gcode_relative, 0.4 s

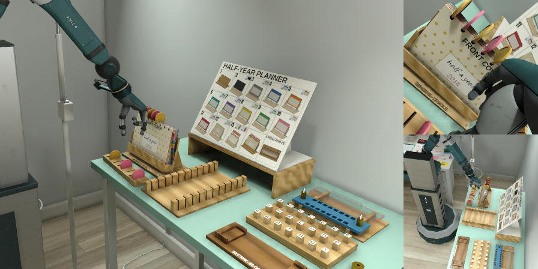R -68 -485 146, -13 16 -98, -5 -99 -16, 35, tips 15 12 124, 15 81 125, 6 43 74. Base. Camera -1163 162 603, 71 -62 -34, -64 -76 5

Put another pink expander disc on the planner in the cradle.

G91 G1 X-0.8 Y23.6 Z-64.5 A-1.1 B0.0 C-0.7 S34.9
